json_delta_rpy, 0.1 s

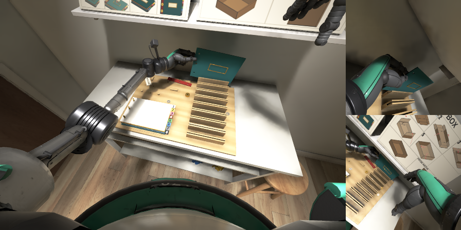R 413 -269 413, 0 0 -100, 100 0 0, 96, tips 15 -12 123, 21 106 124, 4 106 125, -13 107 122, -28 104 102. L 656 -87 184, -13 -99 -8, -99 13 0, 0, tips 15 -41 123, 24 -52 126, 6 -53 125, -10 -40 60, -21 -40 55. Base. Head 1 52. Camera 103 1 525, 55 2 -83, 2 -100 0

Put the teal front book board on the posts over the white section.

{"left": {"position": {"x": 2.9, "y": 19.9, "z": 3.7}, "rotation": {"roll": 0.1, "pitch": 0.6, "yaw": 0.1}, "ring": {"ring_x": 0.1, "ring_y": -0.4, "ring_z": -1.3}}}
